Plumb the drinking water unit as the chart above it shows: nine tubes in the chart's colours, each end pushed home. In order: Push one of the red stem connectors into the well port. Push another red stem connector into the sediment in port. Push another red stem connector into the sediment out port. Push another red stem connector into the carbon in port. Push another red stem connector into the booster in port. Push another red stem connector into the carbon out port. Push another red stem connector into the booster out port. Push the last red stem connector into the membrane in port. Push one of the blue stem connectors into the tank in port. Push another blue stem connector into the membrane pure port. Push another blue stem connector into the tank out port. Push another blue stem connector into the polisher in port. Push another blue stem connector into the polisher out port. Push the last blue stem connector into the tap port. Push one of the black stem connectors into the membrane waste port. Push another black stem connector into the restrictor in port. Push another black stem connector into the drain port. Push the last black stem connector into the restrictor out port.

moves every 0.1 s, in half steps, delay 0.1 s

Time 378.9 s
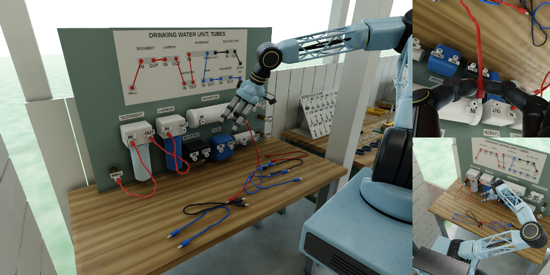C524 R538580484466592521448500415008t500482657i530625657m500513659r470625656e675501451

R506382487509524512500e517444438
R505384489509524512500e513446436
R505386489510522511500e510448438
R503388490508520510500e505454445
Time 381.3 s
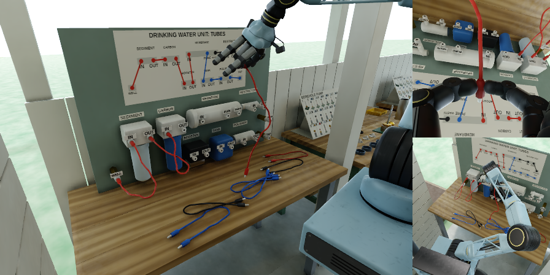C524 R540529481463583542426500433008t500482657i530625657m500513659r470625656e679481428

hold
hold
hold
hold
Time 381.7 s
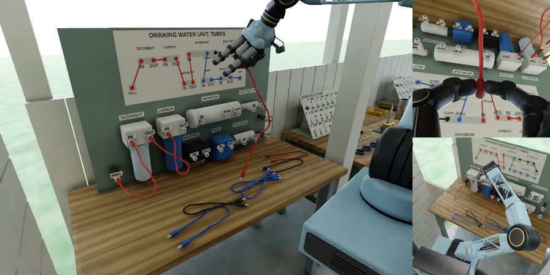C524 R540529481463583542426500433008t500482657i530625657m500513659r470625656e679481428

hold
hold
hold
hold
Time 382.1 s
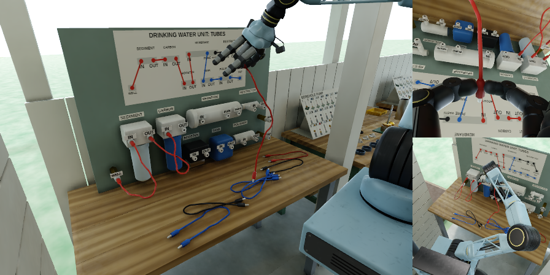C524 R540529481463583542426500433008t500482657i530625657m500513659r470625656e679481428

hold
hold
hold
hold
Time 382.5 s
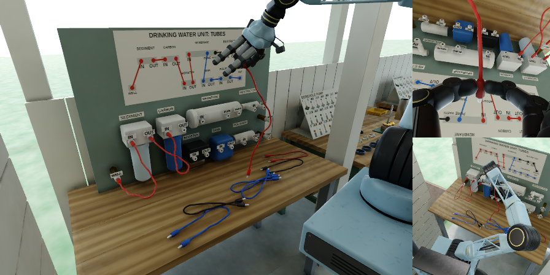C524 R540529481463583542426500433008t500482657i530625657m500513659r470625656e679481428

hold
hold
hold
hold
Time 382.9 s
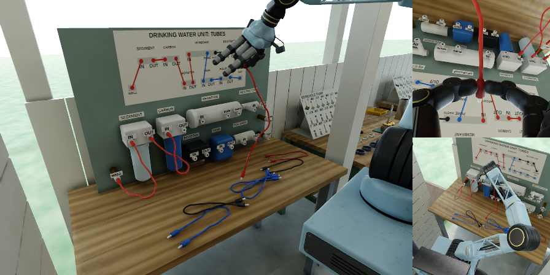C524 R540529481463583542426500433008t500482657i530625657m500513659r470625656e679481428

hold
hold
hold
hold
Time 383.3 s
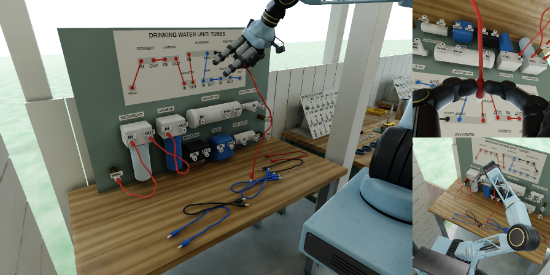C524 R540529481463583542426500433008t500482657i530625657m500513659r470625656e679481428

hold
hold
hold
hold
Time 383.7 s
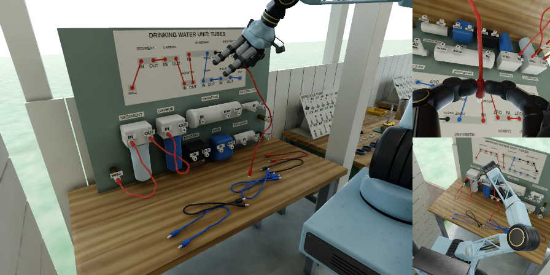C524 R540529481463583542426500433008t500482657i530625657m500513659r470625656e679481428

hold
hold
hold
hold
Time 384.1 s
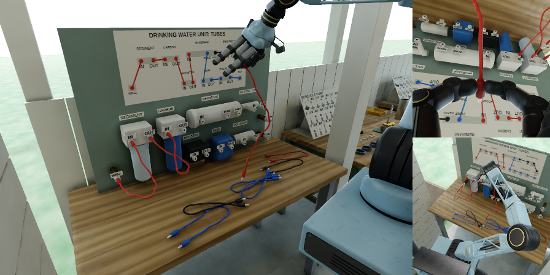C524 R540529481463583542426500433008t500482657i530625657m500513659r470625656e679481428

hold
hold
hold
hold
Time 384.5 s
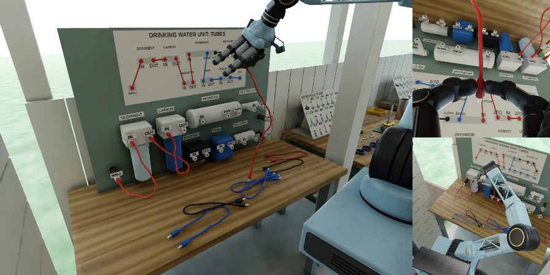C524 R540529481463583542426500433008t500482657i530625657m500513659r470625656e679481428

hold
hold
hold
R490522501498498499500
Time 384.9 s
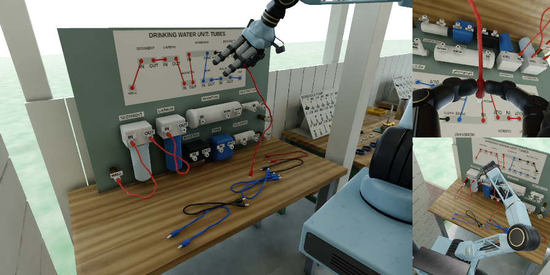C524 R540529481463583542426500433008t500482657i530625657m500513659r470625656e679481428

R476546502498496496500
R447558503495490492500
R423554503492484490500
R409548503489482487500e398472537
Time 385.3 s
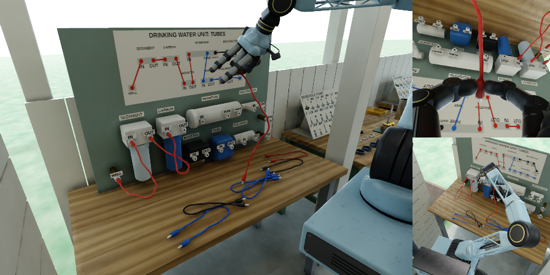C524 R535537481463584539428501431008t500482657i530625657m500513659r470625656e674480432

R405544506489480487500e381448507
R409536503491482488500e381442491
R419532502493484489500e391456495
R428532508493486489500e399474504
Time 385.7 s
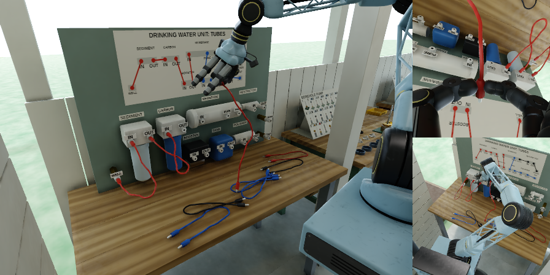C524 R515547482468591527439502421008t500482657i530625657m500514659r470625656e646470436

R432538508493488489500
R434548509493490489500
R442564514493494489500
R454582519495500490500
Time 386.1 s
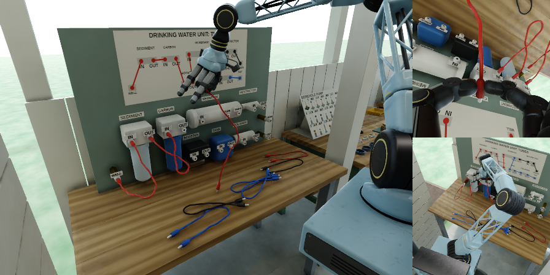C524 R503555483474594520445503417008t500482657i530625657m500513659r470625656e632472441

R471596520495506490500e442538546
R494604525496512491500e459536541
R516606528497516493500e477532530
R529604525498520496500e489522522
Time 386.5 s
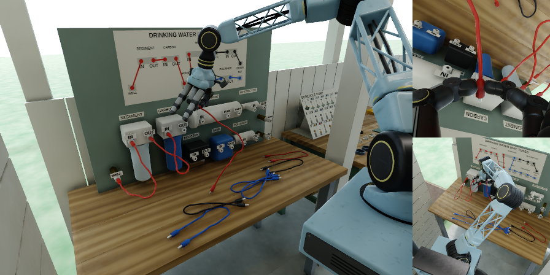C524 R496573487482597517443503418008t500482657i530625657m500513659r470625656e619479451

R538602523499522497500e497520517
R542600523498522499500e499518518
R539604521498522499500e494524522
R532604517497522498500e487528525
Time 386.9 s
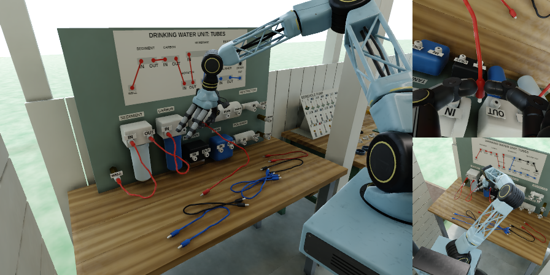C524 R503594492487598517431503427008t500482657i530625657m500513659r470625656e617484456

R523608512497522498500e476534528
R514610504495520497500e470540531
R498606492495518497500e459546533
R478602478494516499500e447552533
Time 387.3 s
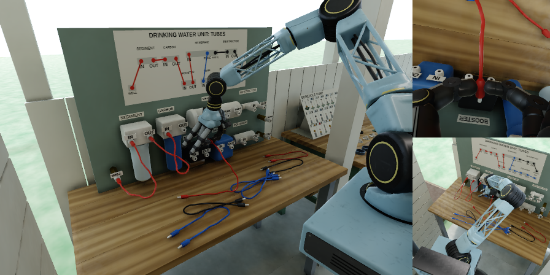C524 R508616495491598516421503439008t500482657i530625657m500513659r470625656e613491462

R464594474494512499500e441556532
R457588479494510499500
R455568494494508499500
R460540516
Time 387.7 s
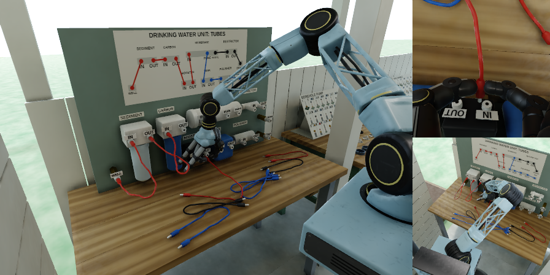C524 R502636490494599512415501447008t500482657i530625657m500513659r470625656e601503468

R470516522
R486504515
hold
hold
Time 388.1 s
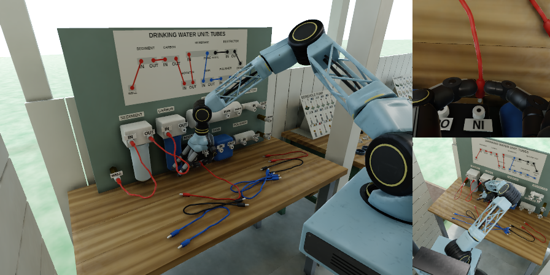C524 R496642493495599510414501448008t500482657i530625657m500513659r470625656e595509471

hold
R494498513495500504500
R488498523491500506500
R489498526493500508500e519530519
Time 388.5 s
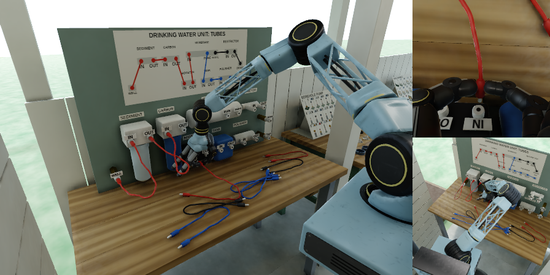C524 R495642495493599509415498448008t500482657i530625657m500513659r470625656e597511472

R490500520
R490498513
R490500513500500500500
R497500510
